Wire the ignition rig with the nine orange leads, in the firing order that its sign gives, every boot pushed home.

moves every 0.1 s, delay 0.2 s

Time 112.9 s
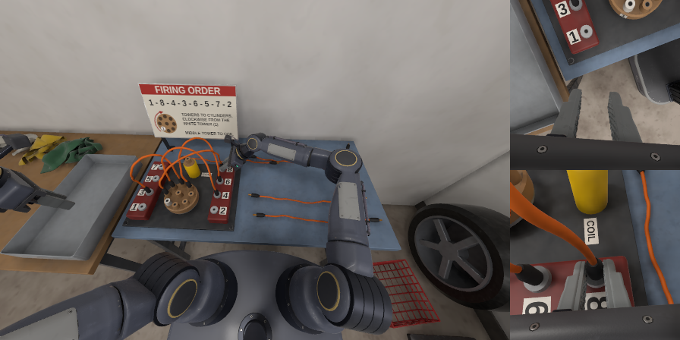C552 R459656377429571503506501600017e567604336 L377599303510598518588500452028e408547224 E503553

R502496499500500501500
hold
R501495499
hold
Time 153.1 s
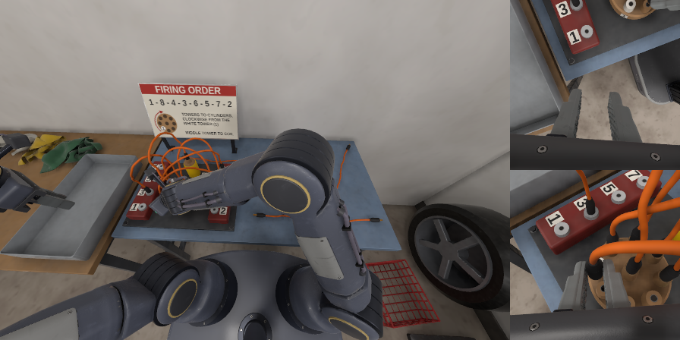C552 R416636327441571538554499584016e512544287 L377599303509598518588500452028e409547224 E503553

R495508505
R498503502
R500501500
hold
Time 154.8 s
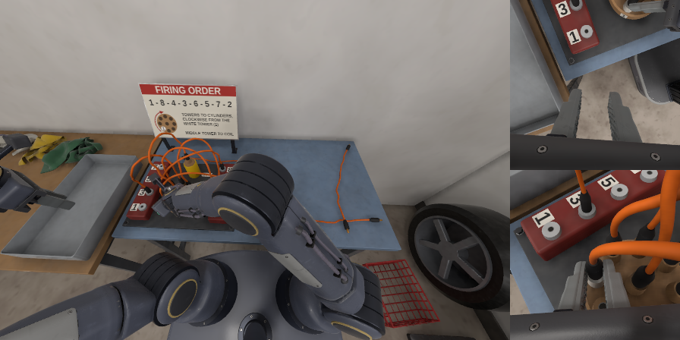C552 R412646331440570540555499584016e498552282 L377599303510598518588500452028e409547224 E503553

R502509500499500499500
R501514500499500498500
R501517500
R501519500499500497500
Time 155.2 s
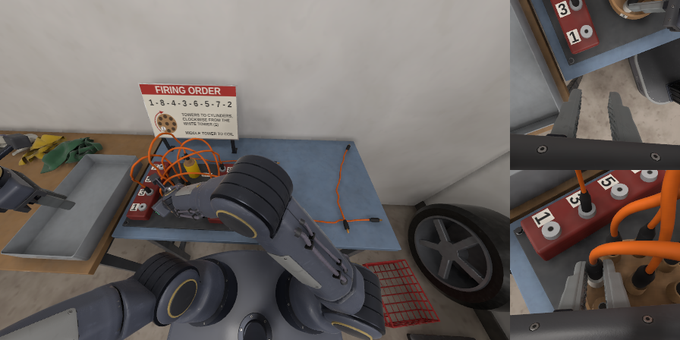C552 R412646331440570540555499584016e498552282 L377599303510598518588500452028e409547224 E503553

R501518500
R502514500498500498500
R502508500499500499500
R502502500500500500500
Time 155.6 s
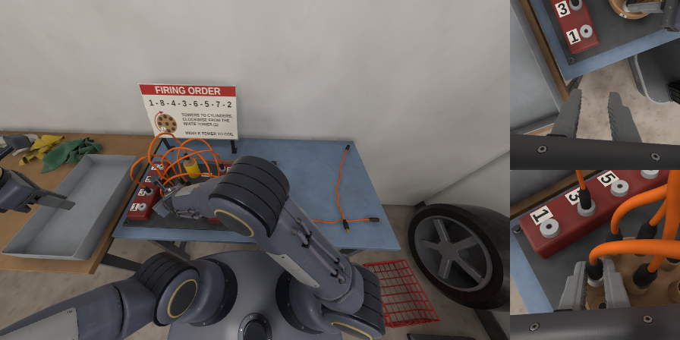C552 R411648331441570540555499584016e496553283 L377599303509598518588500452028e408547224 E503553

R502499499501500501500
R502496499
hold
hold
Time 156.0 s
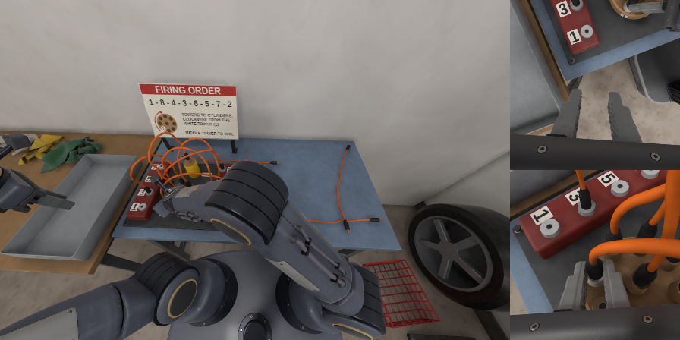C552 R412648331440570539555500584016e495552278 L377599303510598518588500452028e409547224 E503553

R502497500500500500512
R502499500
hold
hold
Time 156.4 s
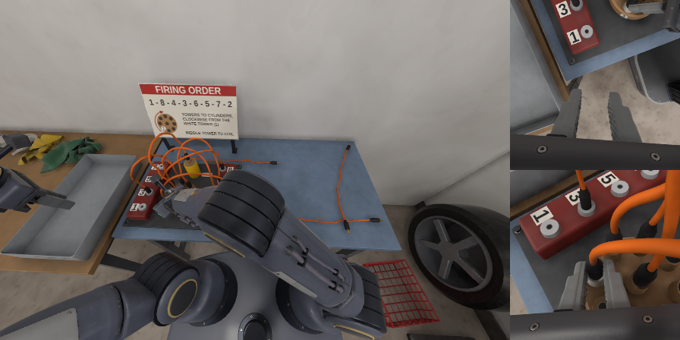C552 R412648331440570540555499584016e495552277 L377599303510598518588500452028e409547224 E503553

hold
hold
hold
hold
R501500499
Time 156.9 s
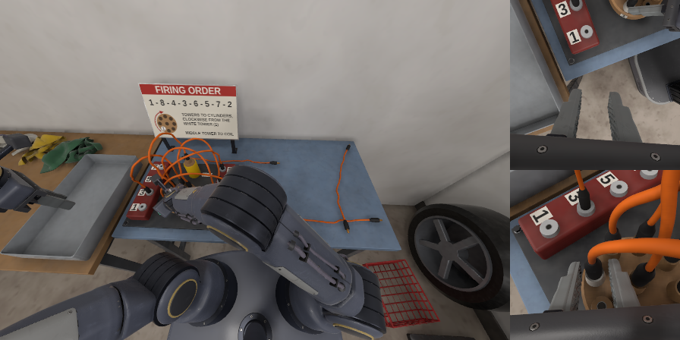C552 R412648331440570540555499584028e495552278 L377599303510598518588500452028e409547224 E503553

R501499499
R504496497
R508491495
R513484491
R517477489
R523470486
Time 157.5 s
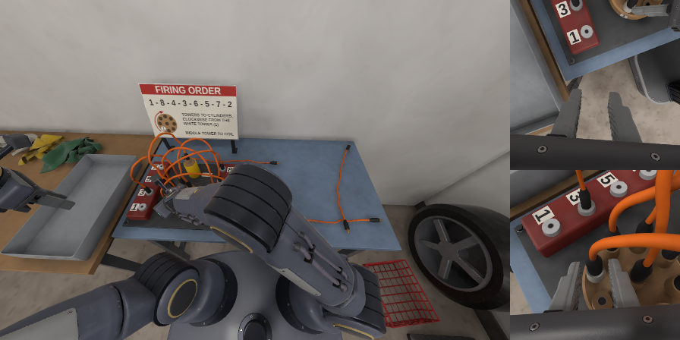C552 R414645329440570540555499584028e497551277 L377599303510598518588500452028e409547224 E503553

R526468484
R527465482
R527465482 L502499499
R527466482 L508498500500496499500
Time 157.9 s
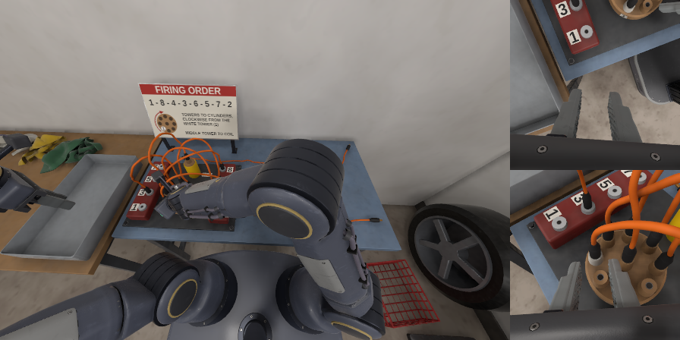C552 R423633324440569540555499584028e510541278 L377599303510598518588500452028e409547224 E503553

R529468483 L517497500499491498500
R536473484499502499500 L530495501498484497500
R543479486498503498500 L542494502496477496500
R553486488497504496500 L555492503496470495500
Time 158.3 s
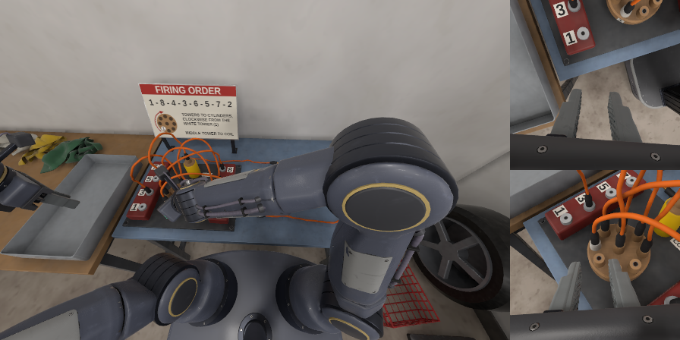C552 R434619317440570540555499584028e529534278 L382598303510598518592498460028e410547223 E503553

R560494490497505495500 L561492505495466495500
R567498490496507495500 L564492510495463494500
R568501491496507495500 L561494516495464494500e510491510
R570502491496507495500 L560496525495463494500
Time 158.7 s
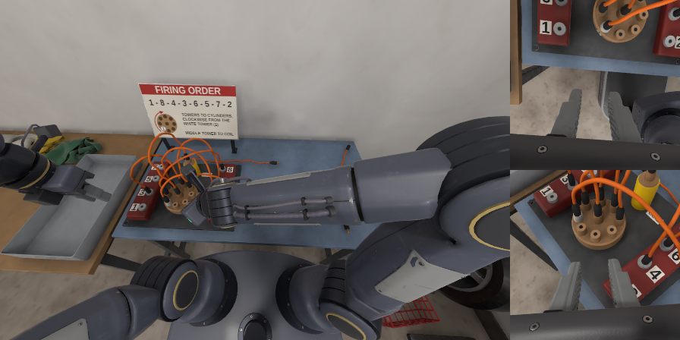C552 R456614312446574541560499580028e550530273 L404595305509598516600491502028e417544220 E503553

R569502491495507495500 L557498531495464494500
R570501491495507495500 L555499536495463494500
R569501491495507494500 L553499538496463495500
R571501491495507494500 L554499540496462495500
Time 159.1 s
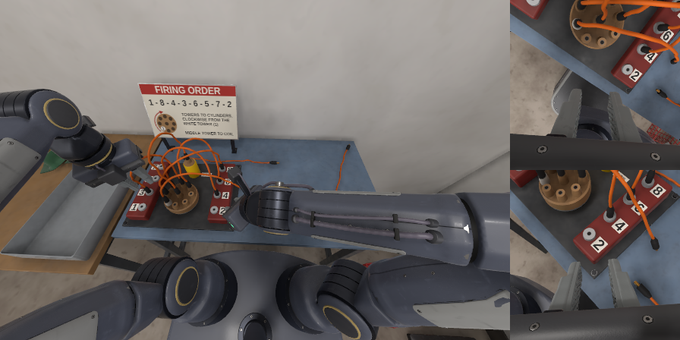C552 R484615308456580541568500574028e572531259 L427594315508599513584486552028e421539228 E503553

R569501491495507495500 L552500540496464495500
R568501490494507496500 L550502541496464495500
R568501490494508496500e527536450 L547504543496463496500
R571500490494508495500 L542508548496462496500
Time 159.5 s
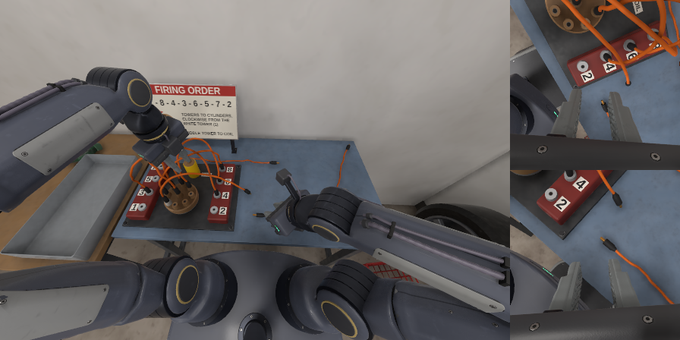C552 R513615304465585539574500567028e589540236 L449594331508599510545487588028e420533248 E503553

R571501491495507495500 L536513552496462496500
R569501491495507495500 L527517554496463497500
R569500490494508495500 L522520555496463497500
R569500491494508495500e496521473 L518520550497467497500
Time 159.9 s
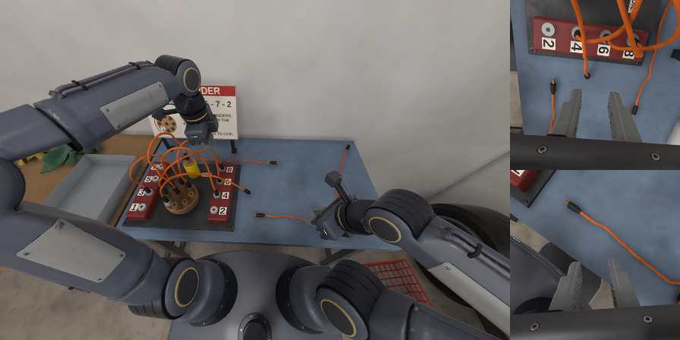C552 R541616299473590536581500559028e598555215 L465598351508599508493493599028e421534276 E503553

R571500490494508496500e495517479 L515518544497471498500
R570500490494508496500e493509485 L510512532498479499500
R570500490494508495500e492502491 L506507521500487499500
R572500489493508495500e494498497 L502503510501493499500
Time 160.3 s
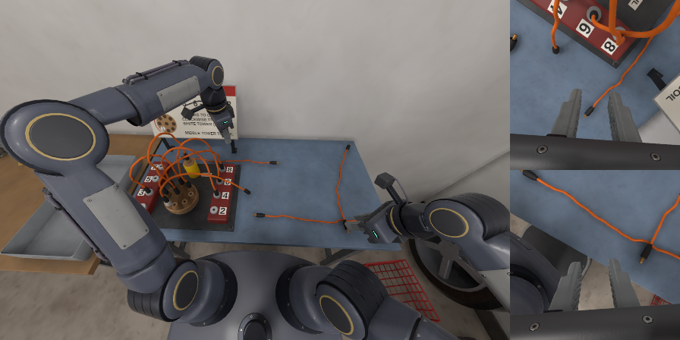C552 R569616295481593530586501551028e597566202 L473606371508600505450500587028e428540298 E503553

R569500489494507496500e497495502
R563500490494507496500e500493506 L499499500500500500500
R553500492495506496500
R540500494496505497500
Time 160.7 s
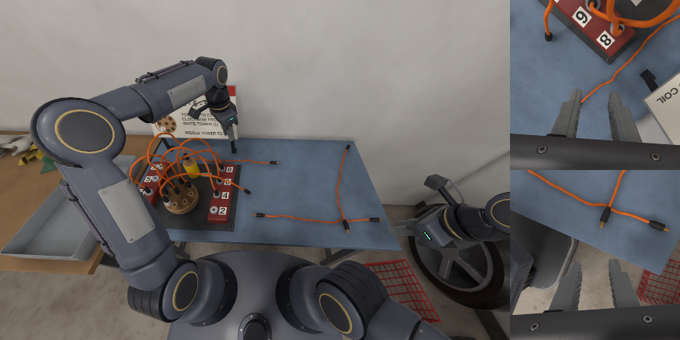C552 R597616291488596524591501542028e594566199 L474607375509599506443500582028e431542303 E503553

R527499496
R514499498499502498500
R505499499499501499500
hold
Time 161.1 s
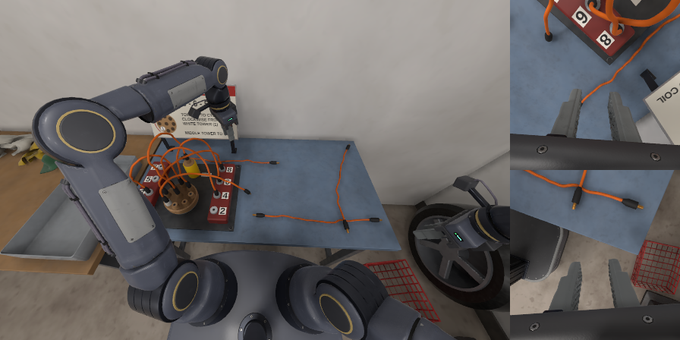C552 R612616289491598520593501538028e595564202 L474607375508599506443500582028e431542303 E503553

hold
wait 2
L498500499
R498499499
L498499499
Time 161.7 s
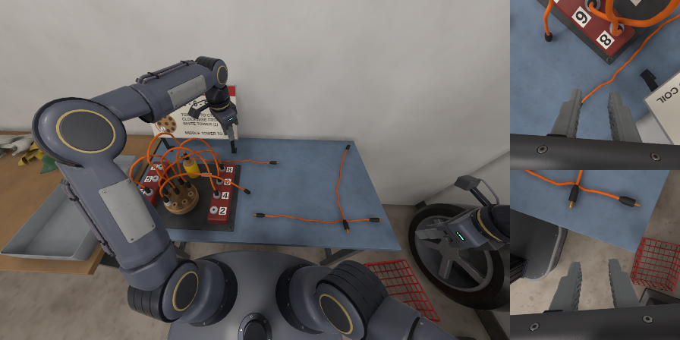C552 R612616289492598519593500537028e595563202 L474607375508599506443500582028e431542303 E503553

hold
hold
hold
L503503495500501501500
L508507488499504502500
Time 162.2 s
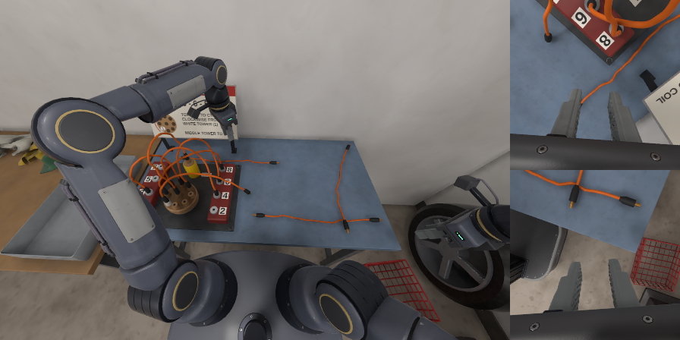C552 R612616289492598519593500537028e595563202 L474607375508599506443500582028e431542303 E503553

R499500499 L517513478498507504500
L524518469497510506500
L530523462496512507500
L532528459496514508500
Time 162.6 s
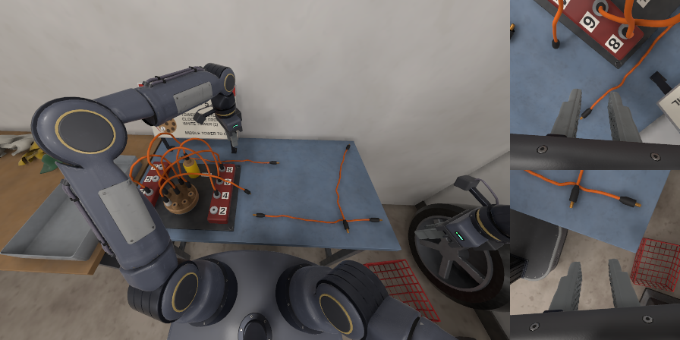C552 R612616289492598519593500537028e595563202 L479611369504600503449499586028e432542303 E503553

L528536464496515509500
L521545471496516510500
R499499500 L511552483497514509500
L504558490498514508500
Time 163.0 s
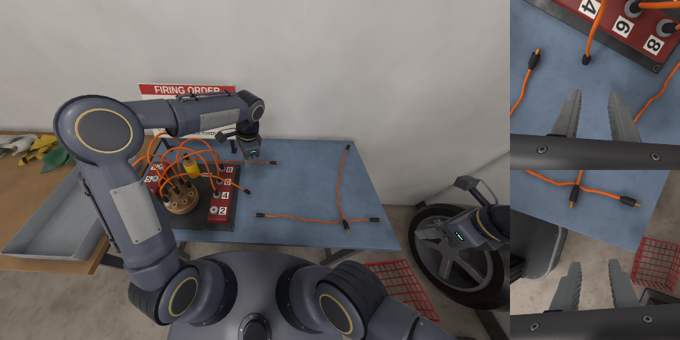C552 R612616289492598519593500537028e595563202 L491625354492600498467499595028e439541304 E503553

L499554495498512507500
L497545497499509505500e515518521
L496533499500506503500
L497520499500503502500
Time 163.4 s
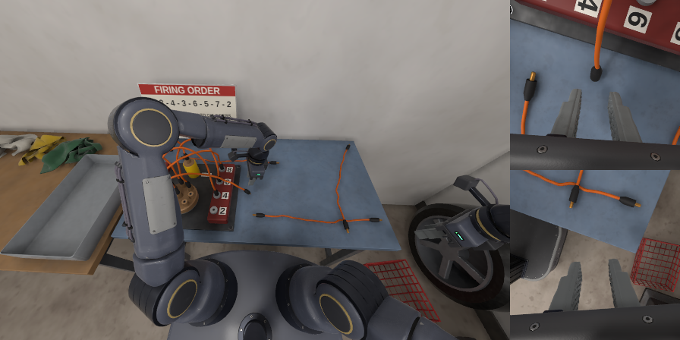C552 R612616289492598519593500537028e595563202 L493647350480598497486500599028e449547313 E503553

L498508499
L499502499
hold
hold
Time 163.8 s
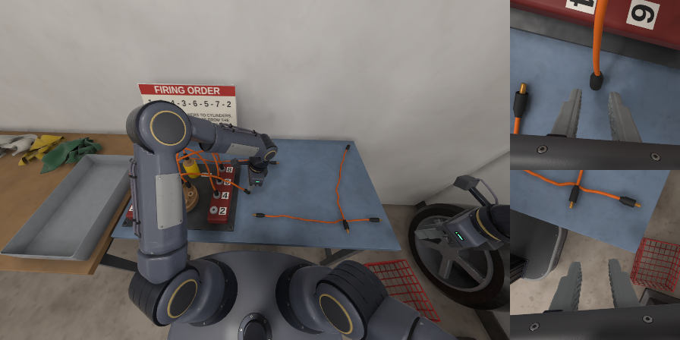C552 R612616289492598519593500537028e595563202 L492655350477597498490500599028e452551318 E503553

L498508500
L497518500500501499500
L495526500
L493527500
L493521499
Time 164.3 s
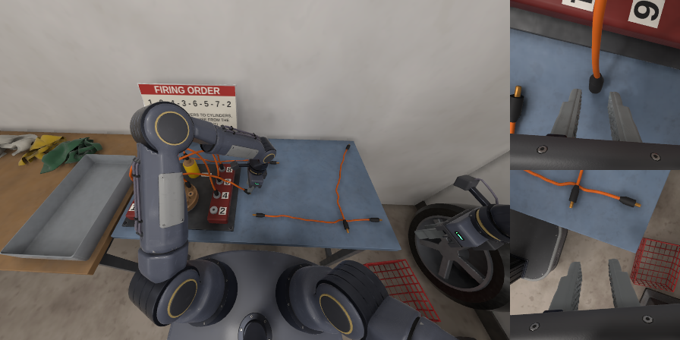C552 R612616289492598519593500537028e595563202 L491660350478597498490500600028e453553319 E503553

L494513498
L496505499
hold
hold
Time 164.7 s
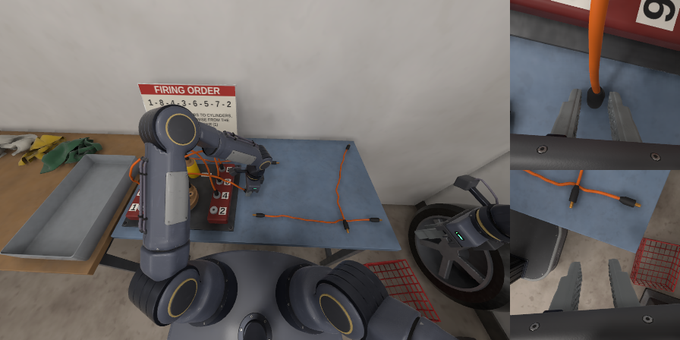C552 R612616289492598519593500537028e595563202 L489668350478597498491500600028e454556322 E503553

L499499499
L499499499500500500472
hold
hold
L499500499
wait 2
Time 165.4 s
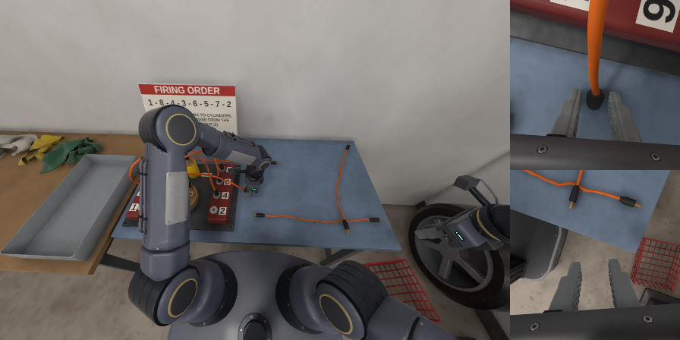C552 R612616289492598519593500537028e595563202 L489668350478597498491500600023e454556322 E503553

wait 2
L498494498
L497487496500501500500
L495477490500505501500e489487488
L492468483500510502500
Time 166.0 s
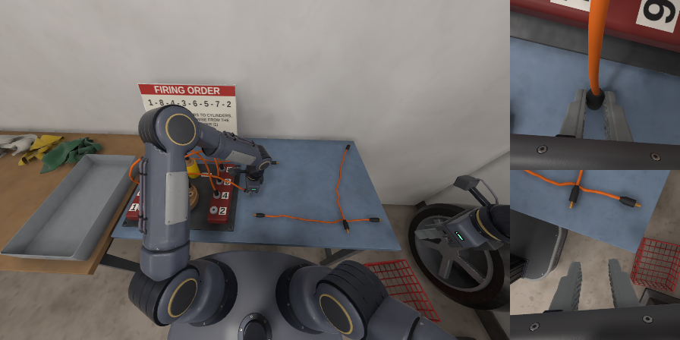C552 R612616289492598519593500537028e595563202 L489667350478597498491500600017e454556322 E503553

L487457473500515503500
L484452465500519504500
L481449459501522505500
L480449457501523506500
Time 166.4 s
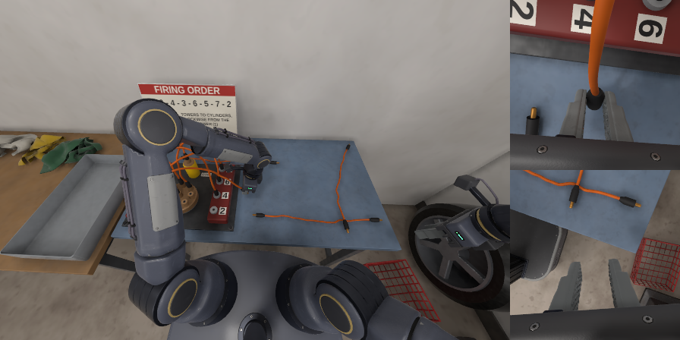C552 R612616289492598519593501537028e595563202 L486655344475597501503500600017e448547313 E503553

L480449457501523506500
L480448456501524506500
L480449458502524505500
L479450458502524505500
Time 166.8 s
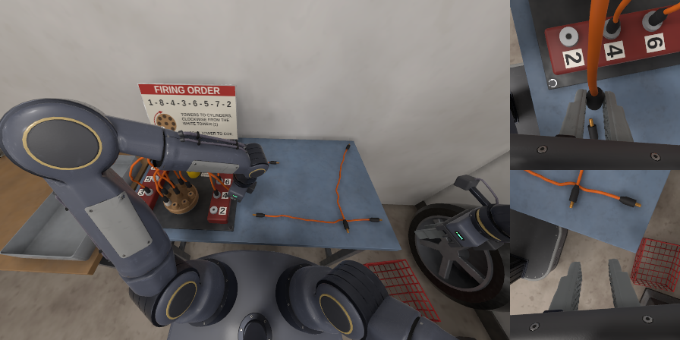C552 R612616289492598519593501537028e595563203 L478633327470595513536499593017e436535291 E503553

L474456460502524505500
L468462463503525505500
L458473469503524504500
L450482473504523504500
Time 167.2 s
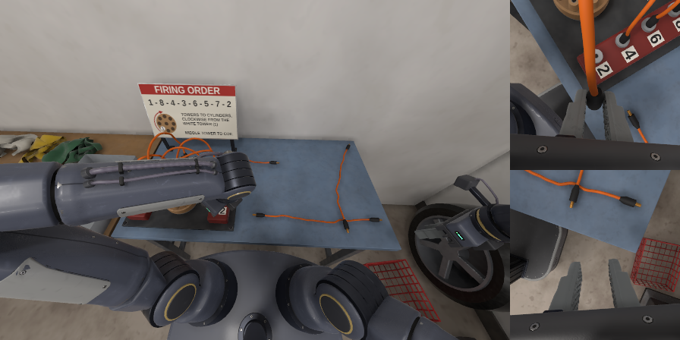C552 R612616289492598519593501537028e595563203 L469613310471592527566499575017e420532263 E503553

L443490477504523503500e451561418
L442496480504522503500e451575434
L441499482504522502500e452590448
L440500482504522502500e457600463
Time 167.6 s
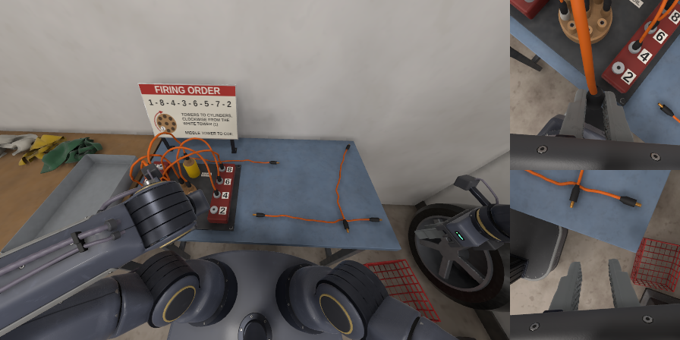C552 R612616289492598519593501537028e595563203 L450605299478588541587499549017e401550228 E503553

L440500482504522502500e464605478
L439500483505523502500e485599480
L437503486505524502500e504585477
L439508493505523501500e517562475
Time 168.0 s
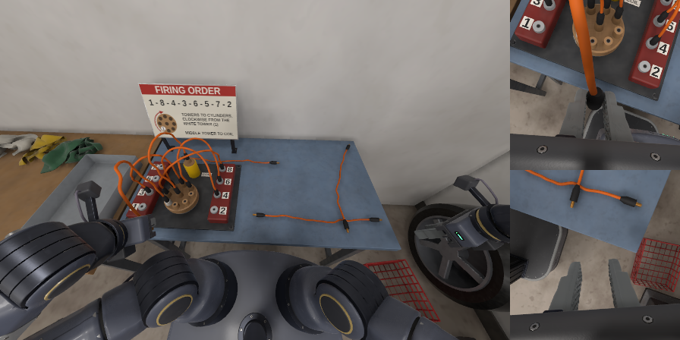C552 R612616289492598519593500537028e595563203 L427605291491585552598498519017e383590211 E503553

L444516504505523500500e517539483
L446523515505523500500e511523490
L446529524506524500500e504510497
L448532528506524499500e496497504
